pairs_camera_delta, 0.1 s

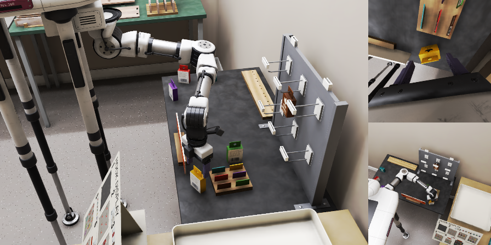R 48 157 1320, 5 78 62, 61 47 -64, 80. Base. Camera 1769, -5 -78 -62

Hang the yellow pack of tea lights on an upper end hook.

position x=+0 y=+14 z=+10 | base forward=+0 left=+0 turn_left=+0.0
